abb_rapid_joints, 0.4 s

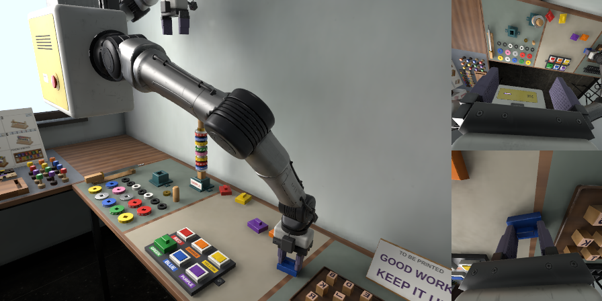R joints 6 77 -54 83 79 -42 -8, 284 -606 32, 0 0 -100, 23 -97 0, 37. L joints 120 18 -78 109 124 -99 97, 340 0 638, 0 0 -100, 0 -100 0, 94. Torso joints 438. Base. Camera -303 -949 583, 65 68 -34, 73 -69 2
T_ROB_R: MoveAbsJ [6.4,77.2,-54.5,82.9,78.9,-41.9,-8.1], vmax, fine, tool0;
T_ROB_R: g_MoveTo 37.3;
T_ROB_L: MoveAbsJ [120.0,17.9,-78.3,109.2,124.3,-98.7,97.1], vmax, fine, tool0;
T_ROB_L: g_MoveTo 94.0;
Set_torso [438.2];
Set_base [0.0,0.0,0.0];

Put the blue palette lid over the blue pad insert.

T_ROB_R: MoveAbsJ [6.4,77.2,-54.5,83.0,78.8,-41.9,-7.9], vmax, fine, tool0;
T_ROB_R: g_MoveTo 22.0;
